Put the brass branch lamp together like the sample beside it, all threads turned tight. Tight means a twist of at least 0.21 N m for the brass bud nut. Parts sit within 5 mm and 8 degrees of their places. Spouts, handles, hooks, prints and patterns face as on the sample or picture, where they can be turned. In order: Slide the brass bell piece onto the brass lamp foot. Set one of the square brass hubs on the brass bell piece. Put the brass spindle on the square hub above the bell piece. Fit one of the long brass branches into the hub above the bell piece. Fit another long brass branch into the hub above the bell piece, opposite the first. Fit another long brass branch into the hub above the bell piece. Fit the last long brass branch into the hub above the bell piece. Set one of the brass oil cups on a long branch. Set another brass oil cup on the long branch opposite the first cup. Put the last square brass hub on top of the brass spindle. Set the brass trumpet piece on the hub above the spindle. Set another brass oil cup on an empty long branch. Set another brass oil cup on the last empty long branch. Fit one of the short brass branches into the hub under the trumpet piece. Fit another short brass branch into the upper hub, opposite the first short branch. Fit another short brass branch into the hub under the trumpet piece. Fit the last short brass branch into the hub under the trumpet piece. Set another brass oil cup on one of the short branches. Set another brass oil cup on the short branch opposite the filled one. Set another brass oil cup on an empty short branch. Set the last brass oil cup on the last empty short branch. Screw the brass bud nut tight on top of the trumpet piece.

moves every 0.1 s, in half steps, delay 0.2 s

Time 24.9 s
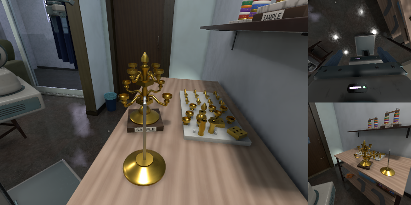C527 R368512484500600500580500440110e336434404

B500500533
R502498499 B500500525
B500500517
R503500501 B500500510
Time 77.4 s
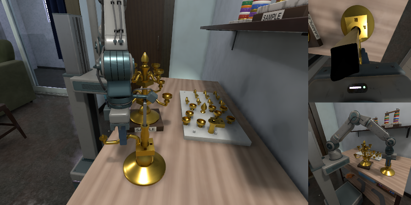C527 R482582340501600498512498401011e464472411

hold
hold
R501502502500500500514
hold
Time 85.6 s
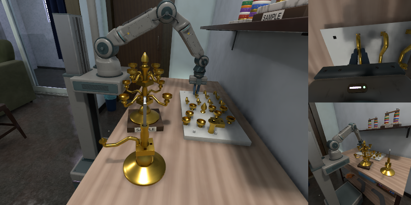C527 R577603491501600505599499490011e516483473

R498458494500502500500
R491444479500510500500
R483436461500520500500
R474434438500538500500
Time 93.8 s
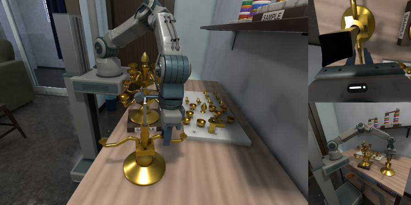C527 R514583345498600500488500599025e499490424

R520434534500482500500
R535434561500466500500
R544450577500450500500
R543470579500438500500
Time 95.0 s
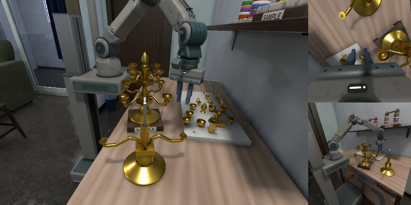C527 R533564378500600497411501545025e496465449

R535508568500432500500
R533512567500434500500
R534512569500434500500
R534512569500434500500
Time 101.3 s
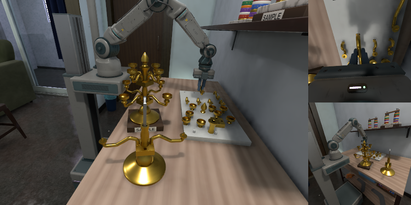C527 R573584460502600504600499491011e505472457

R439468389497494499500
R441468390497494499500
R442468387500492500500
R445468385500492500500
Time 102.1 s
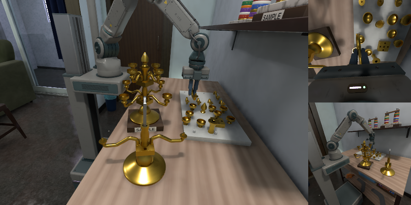C527 R549570412502600502600498501011e482460437

R453470382497494499500
R455470381499494498500
R456472380499494498500
R456474380497494499500
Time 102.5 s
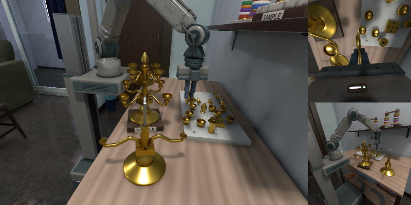C527 R539564387502600501600498506011e474461428

R456478380497494499500
R456482380497494499500
R455488378
R452496381
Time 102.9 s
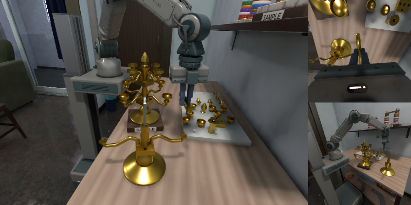C527 R530558361502600500599498510011e468467418

R445508385
R437530398
R432550416
R433564446
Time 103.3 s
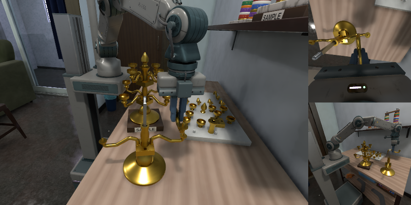C527 R519559336502600500599498511011e466480406

R441566472
R457550490
R474532498
R488514501
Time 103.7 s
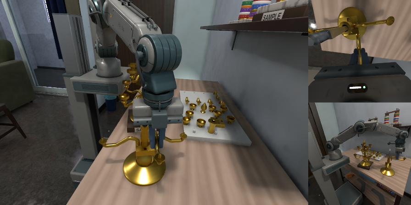C527 R505572325503600499599497511011e461490398

hold
hold
hold
hold
hold
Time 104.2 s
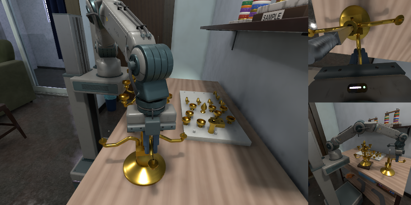C527 R503575325503600499599498511011e459490398

R498500501500498500500
R497502502
R492502503
R489502502
R489502502
R491504501
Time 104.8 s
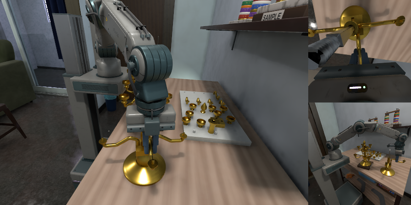C527 R502576325503600499599498512011e458490398

R494506502
R496508501
R498508501
R498508501
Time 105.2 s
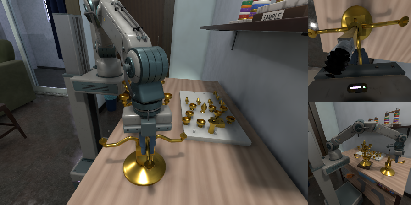C527 R501577326503600499599498512011e457489398

R500510500
R500510500
R503510501
R501510502500500500500
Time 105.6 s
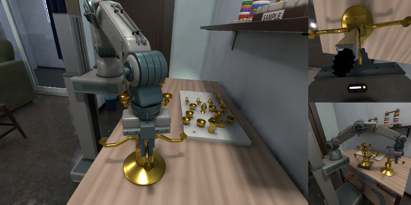C527 R500579326502600499599498512011e457490397

R501510502
R500510500
R500508500503500501500
R500506500506500501500
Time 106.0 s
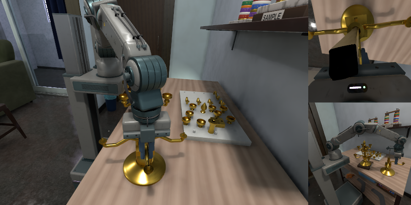C527 R500581326502600499599498512011e457491397

R500506500
hold
hold
R501500502500500500514
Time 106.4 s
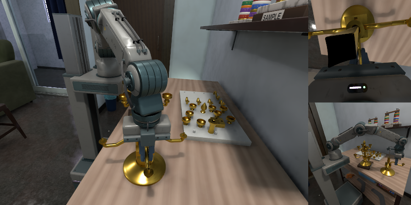C527 R500583326502600502599498512011e458494396

hold
hold
hold
hold
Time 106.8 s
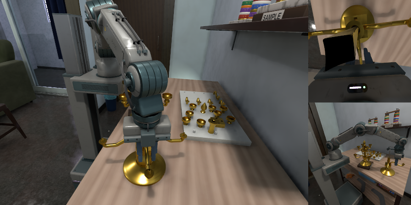C527 R500583326502600502599498512025e458494396

hold
R500486500
R500472500
R499452498
R499436498
R502410499
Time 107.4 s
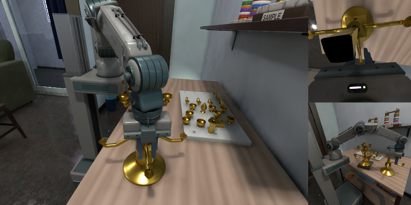C527 R500579326502600502599498512025e458493396

R507390503
R515384512
R526396521
R540432538
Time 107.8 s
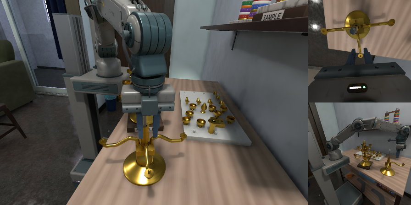C527 R501559326502600502599498512025e457486399

R550470558
R559506578503504501500
R565530594503508501500
R565546601500510500500
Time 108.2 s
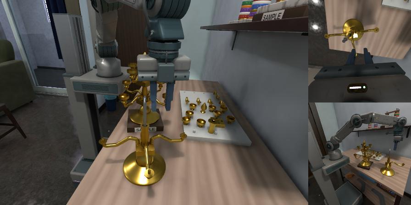C527 R510547336502600502599498512025e460477405

R563550602500510500500
R560550604502510499500
R560550604503510501500
R558546606501512502500
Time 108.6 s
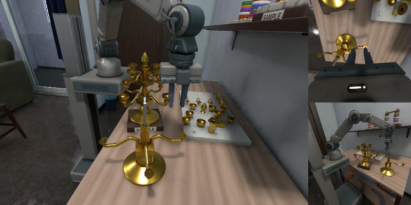C527 R524557357502600503600498505025e464469414

R559546607500512500500
R557544608502510499500
R556542607503510501500
R557538608503510501500
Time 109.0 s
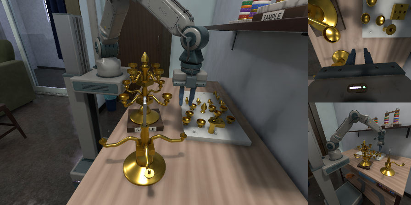C527 R536567380502600503600498496025e472465422

R559536610500508500500
R557534611500504500500
R558532613
R560530612
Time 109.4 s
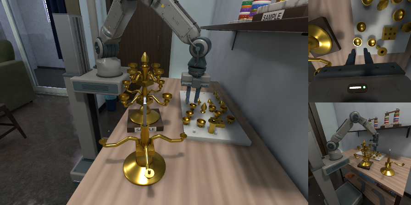C527 R548575403502600504599499490025e481465429

R560526612
R561524611
R562522612
R564520611
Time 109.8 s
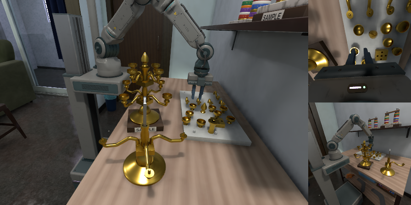C527 R561581427501600504599499490025e492467438

R566518610
R567516609
R569514608
R572512606
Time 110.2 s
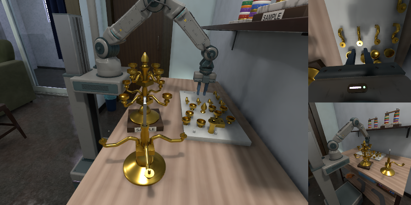C527 R574586451501600505599499490025e503472449

R577510602
R586508597
R592506588
R592506566
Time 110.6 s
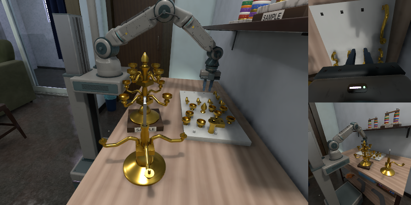C527 R590588474501600505599499490025e514482462

R585506542
R563504518501502497500
R541502504
R519500497
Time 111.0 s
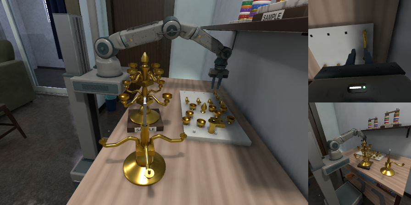C527 R608590486501600505599500490025e524501473

hold
hold
hold
hold
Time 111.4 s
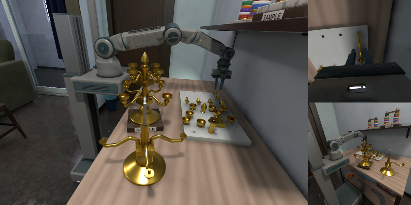C527 R612590486502600505599499489025e526509475

hold
R503498501
hold
hold
R500500500
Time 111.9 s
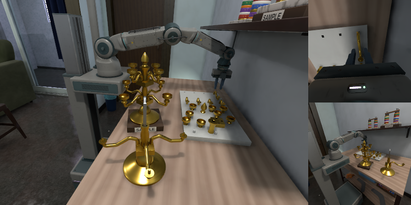C527 R612590486502600505599498489025e526509475

hold
R500502500
R500510500
R500520500
R498532501
R498540501498498501500
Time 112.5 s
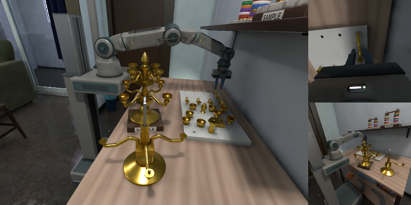C527 R612591486502600505599499489025e526509475

R498542501
R501538502500500500500
R500528500
R500516500
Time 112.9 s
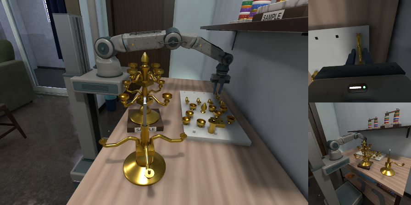C527 R612599487501600505599499490025e527514476

R500510500
R500506500
hold
hold
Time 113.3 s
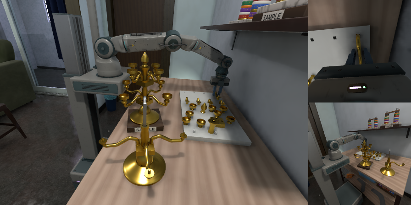C527 R612603487502600505599499489025e528517476

R500500500500500500475
hold
R500500500
hold
hold
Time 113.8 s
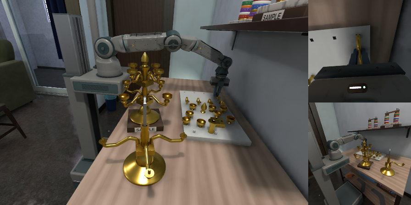C527 R612603487502600505599499489011e528518476

hold
R500488500
R499476498
R495466496
R484466491
R460466476
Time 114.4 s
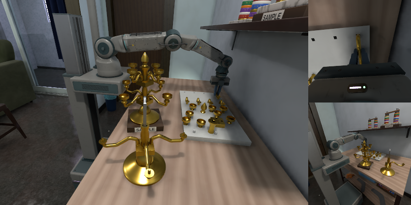C527 R612601487502600505599499489011e528516476

R435468459501504502500
R412464440501518502500
R400462429500534500500
R400460425498550501500
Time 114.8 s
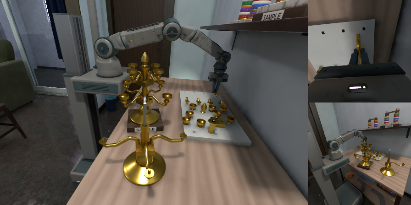C527 R605594482502600505599499488011e524500471

R405462426499562503500
R414464425499570503500
R416464424499570503500
R419464422499570503500
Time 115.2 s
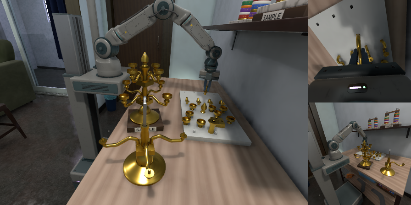C527 R584586467503600504590499456011e511477463

R424462421499570503500
R427462419499570503500
R428460416499570503500
R429460415499570503500
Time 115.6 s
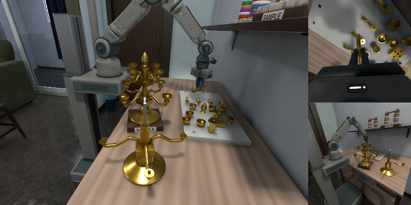C527 R567579450504600502556500417011e499463460

R434460414499568503500
R436460411498568501500
R438460409498570501500
R439460408501570502500
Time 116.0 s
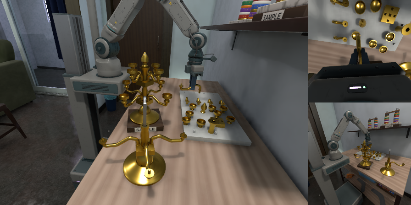C527 R552571432503600500507500400011e489455459

R444462408501568502500
R446462404501568502500
R447464406501570502500
R448466403499570503500
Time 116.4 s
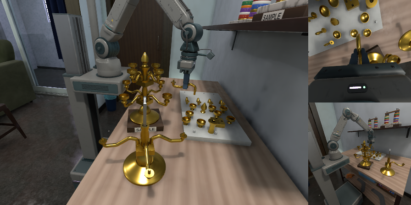C527 R540562412502600499457500410011e483452456

R451470401499568503500
R451476398500568500500
R448482396500568500500
R441498393500558500500
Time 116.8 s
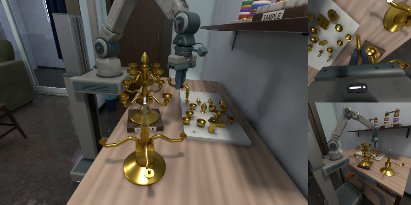C527 R529555391500600499418500443011e481453451

R438516395500544500500
R430546412500526500500
R426572436500512500500
R432582466
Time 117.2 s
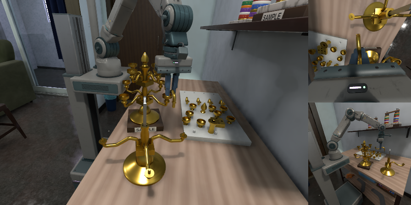C527 R517555368500600500402500483011e482458440

R443578490
R461556502
R476534504
R489514505
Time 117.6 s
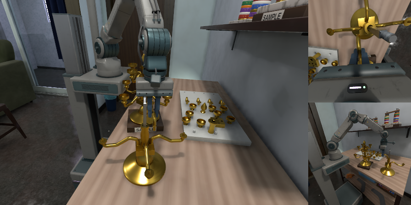C527 R503571359500600500401500488011e480464429

R497504502
hold
hold
R497500499
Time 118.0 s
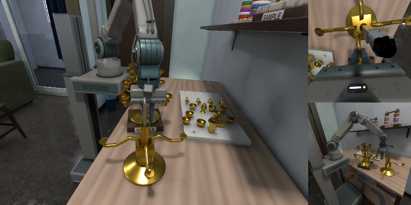C527 R499575360500600500401500488011e480465428

R494502499
R492502498
R489504498
R489504498
R491502497
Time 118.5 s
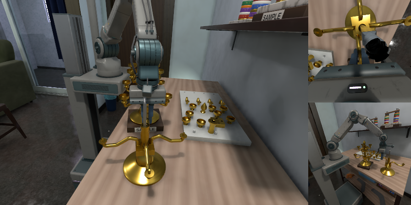C527 R498576360500600500401500488011e480465428

R492504496
R493506497
R494508499
R497508499
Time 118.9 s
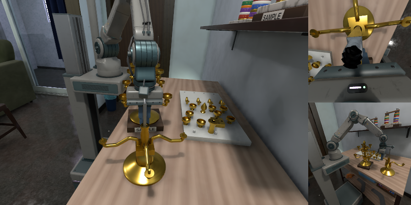C527 R496577359500600500401500488011e479466427

R498510501
R500510500
R500510500
R499512498500500500500
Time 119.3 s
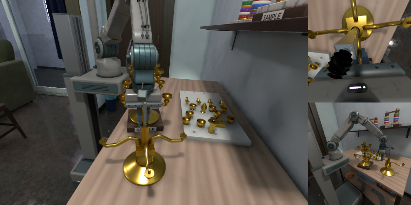C527 R496579359500600500401500488011e479466426

R500510500
R500510500497500499500
R500510500
R500510500494500499500
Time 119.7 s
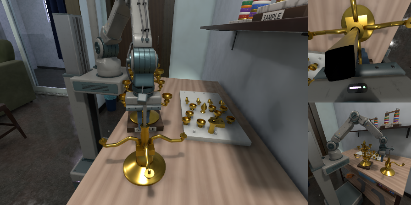C527 R496581359500600500401500487011e479468425

R500508500
hold
hold
R500500500500500500514
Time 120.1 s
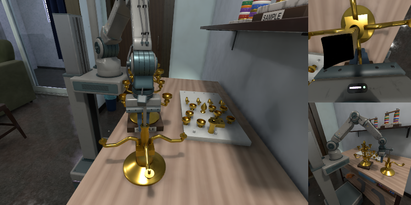C527 R496584359501600497401501487011e480468425

hold
hold
hold
hold
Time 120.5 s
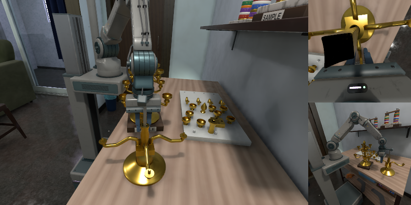C527 R496584359501600497401501487025e480468425

hold
R500488500
R500472500
R502452503
R507436507
R530426521
R558424536
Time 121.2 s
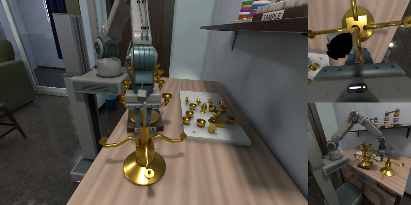C527 R496578359501600497401501487025e478465427

R585442552498496501500
R600466561496490501531
R611490563489478498500
R615504561483466497500
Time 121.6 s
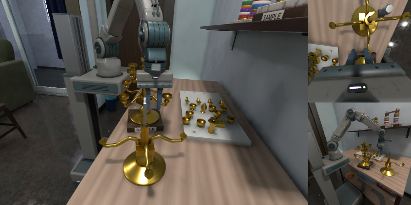C527 R507563366501600496401500486025e480458437

R615516558481460493500
R617524554480458492500
R617530554482458491500
R617534554482458491500
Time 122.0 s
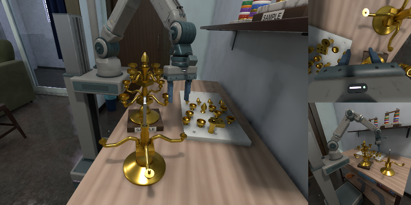C527 R531563379505599486406500465056e486457448

R618540551482458488500
R617542550484460487500
R615548546488470489500
R614552545493482493500
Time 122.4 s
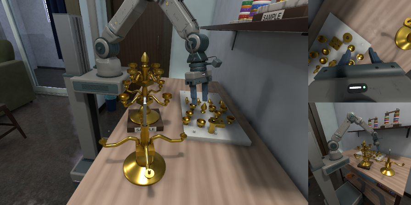C527 R556571391518595477422500438056e495462453

R613556543498492497500
R608556539
R595552535
R582544530
